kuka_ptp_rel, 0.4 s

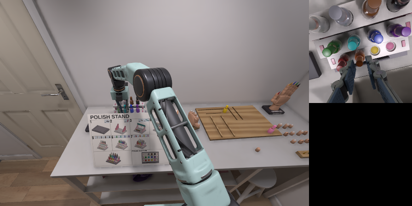R joints -23 55 12 58 -10 68 33, 600 312 138, 0 1 -100, 1 -100 -1, 25. Torso joints 417. Base. Head -2 40. Camera 4 132 713, 76 -3 -65, -3 -100 0

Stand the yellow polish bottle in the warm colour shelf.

PTP_REL {A1 6.53, A2 -7.32, A3 0.52, A4 9.43, A5 -0.68, A6 -3.59, A7 -2.12}
GRIP(30.9)
